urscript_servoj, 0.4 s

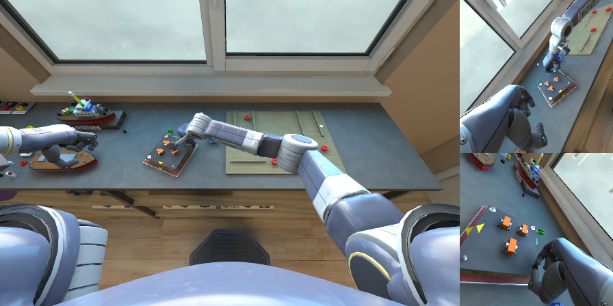R joints -10 61 -76 57 40 -49 27, 533 189 36, 5 1 -100, 70 71 4, 2, tips 18 34 106, 18 58 109, 7 44 67, -10 41 59, -21 40 54. L joints 102 64 -59 106 92 -94 -31, 344 421 232, 0 -1 -100, -88 48 0, 21, tips 17 -22 107, 17 -72 108, 6 -43 74, -10 -40 66, -21 -39 60. Torso joints 563. Base. Head 0 57. Camera 103 2 630, 54 0 -84, 0 -100 0
servoj([-0.1728, 1.0681, -1.3293, 1.0004, 0.7034, -0.8598, 0.4667]) # right
rq_move(249) # right
set_thumb([0.018, 0.034, 0.106]) # right
set_index([0.018, 0.058, 0.109]) # right
set_middle([0.007, 0.044, 0.067]) # right
set_ring([-0.010, 0.041, 0.059]) # right
set_little([-0.021, 0.040, 0.054]) # right
servoj([1.7823, 1.1205, -1.0253, 1.8559, 1.6034, -1.6381, -0.5349]) # left
rq_move(201) # left
set_thumb([0.017, -0.022, 0.107]) # left
set_index([0.017, -0.072, 0.108]) # left
set_middle([0.006, -0.043, 0.074]) # left
set_ring([-0.010, -0.040, 0.066]) # left
set_little([-0.021, -0.039, 0.060]) # left
set_torso([0.563])
set_base([0.000, 0.000, 0.0000])
set_head([-0.0002, 1.0004])

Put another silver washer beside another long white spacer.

servoj([-0.1750, 1.0618, -1.3297, 0.9931, 0.6995, -0.8511, 0.4655]) # right
rq_move(255) # right
set_thumb([0.018, 0.035, 0.105]) # right
set_index([0.019, 0.053, 0.106]) # right
set_ring([-0.010, 0.042, 0.059]) # right
rq_move(200) # left
set_middle([0.006, -0.043, 0.075]) # left
set_ring([-0.010, -0.041, 0.067]) # left
set_little([-0.021, -0.038, 0.059]) # left
set_base([0.000, 0.000, 0.0003])
